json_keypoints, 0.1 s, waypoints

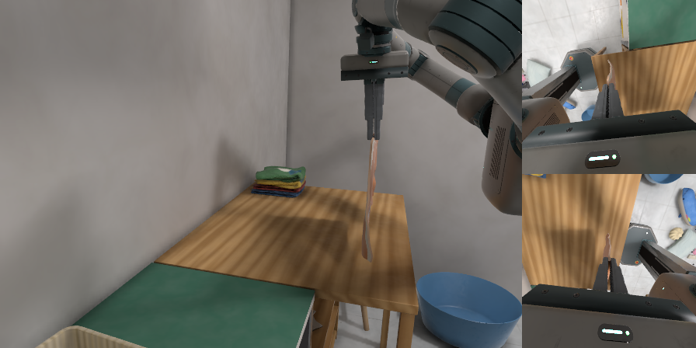R 424 -234 1138, -7 13 -99, -100 -1 7, 6. L 421 231 1138, -7 -13 -99, 100 0 -7, 2. Base. Camera 403 1108 1254, 29 -93 -24, -95 -30 1
{"right": {"points": [431.9, -250.1, 1256.3, 436.8, -234.0, 1136.8, 410.8, -234.2, 1138.5]}, "left": {"points": [429.3, 247.0, 1256.3, 432.0, 230.9, 1136.9, 409.6, 230.9, 1138.5]}, "base": [0.0, 0.0, 0.000]}

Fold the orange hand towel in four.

{"right": {"points": [432.0, -249.6, 1236.5, 435.9, -234.1, 1116.9, 411.7, -234.2, 1118.6]}, "left": {"points": [429.5, 246.7, 1236.5, 430.8, 230.9, 1117.1, 410.8, 230.9, 1118.6]}, "base": [0.0, 0.0, -0.001]}
